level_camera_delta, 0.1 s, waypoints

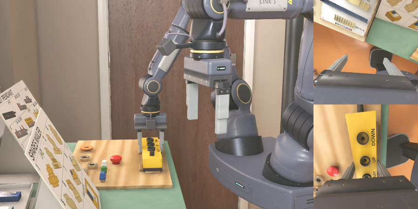R -23 467 1515, 0 100 0, 100 0 5, 62. L 94 206 851, 0 100 0, -36 0 93, 110. Base. Camera 523, 0 20 98, 100 0 0

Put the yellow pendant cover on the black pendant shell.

R500498500500499500490 L501500500500500500500 B500500500
